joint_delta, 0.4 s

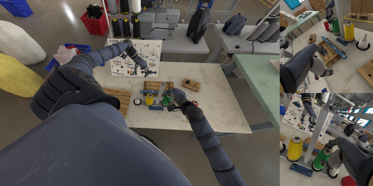R joints 28 17 -63 104 19 -45 33, 445 122 149, 7 39 -92, 73 61 31, 40, tips 15 18 125, 24 73 125, 7 72 125, -10 43 56, -22 42 51. L joints 27 58 -32 71 106 -77 -69, 467 393 131, -19 -15 -97, -45 89 -5, 61, tips 15 -9 125, 24 -84 126, 6 -85 126, -10 -41 66, -22 -39 59. Torso joints 770. Base. Head 44 60. Camera 98 47 724, 36 35 -87, 70 -72 0

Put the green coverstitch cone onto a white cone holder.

R494499498488495513497485t501516497i499492499m500494498r500500500l500500500 L501500500499500500500501t501500500i500500500m500500500r500500499l500500500 B500500500 E499500
